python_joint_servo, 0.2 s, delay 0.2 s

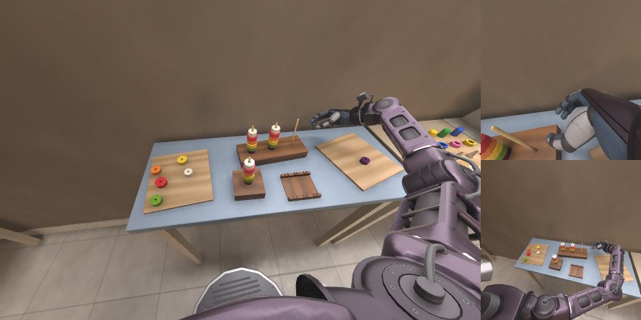R joints 57 65 -47 55 120 -64 16, 561 -404 974, 9 84 -54, 93 -26 -25, 32, tips 13 17 104, 20 62 105, 5 62 105, -8 34 55, -18 33 50. Torso joints 634. Base. Camera 127 -19 1352, 64 -13 -76, -20 -98 0
arm.servo_j([1.001, 1.138, -0.817, 0.962, 2.088, -1.113, 0.276])
arm.gripper.move(0.032)
arm.move_thumb(0.013, 0.017, 0.104)
arm.move_index(0.020, 0.062, 0.105)
arm.move_middle(0.005, 0.062, 0.105)
arm.move_ring(-0.008, 0.034, 0.055)
arm.move_little(-0.018, 0.033, 0.050)
torso.move(0.634)
base.move(0.000, 0.000, 0.000)

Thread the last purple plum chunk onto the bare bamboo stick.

arm.servo_j([1.280, 1.410, -1.306, 1.225, 1.745, -0.869, 0.582])
arm.gripper.move(0.033)
arm.move_little(-0.017, 0.033, 0.050)
